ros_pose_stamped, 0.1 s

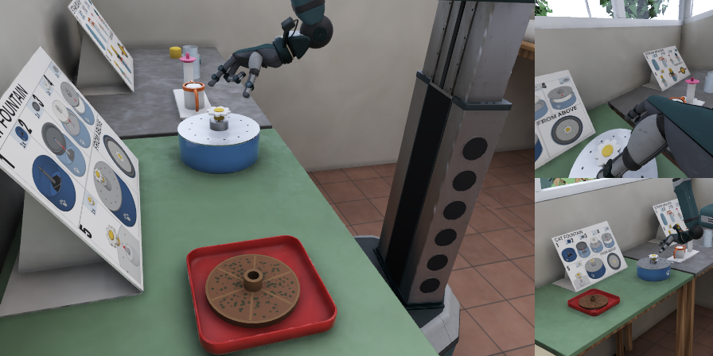R 491 47 161, 54 55 -63, 71 -70 0, 64, tips 15 -7 124, 15 101 125, 6 44 74. Camera 519 976 465, -12 -86 -50, -99 11 4
pose: {position: {x: 0.4906, y: 0.0466, z: 0.1615}, orientation: {x: -0.833, y: -0.348, z: -0.396, w: 0.166}}
gripper: {position: 0.0641}
thumb: {thumb_x: 0.0148, thumb_y: -0.0069, thumb_z: 0.1244}
index: {index_x: 0.0147, index_y: 0.1008, index_z: 0.1249}
middle: {middle_x: 0.0063, middle_y: 0.0437, middle_z: 0.0739}

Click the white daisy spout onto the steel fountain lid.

pose: {position: {x: 0.4616, y: 0.0129, z: 0.1915}, orientation: {x: -0.845, y: -0.314, z: -0.406, w: 0.153}}
gripper: {position: 0.0717}
thumb: {thumb_x: 0.0149, thumb_y: -0.0122, thumb_z: 0.1232}
index: {index_x: 0.0149, index_y: 0.1058, index_z: 0.1236}
middle: {middle_x: 0.0063, middle_y: 0.0438, middle_z: 0.0736}
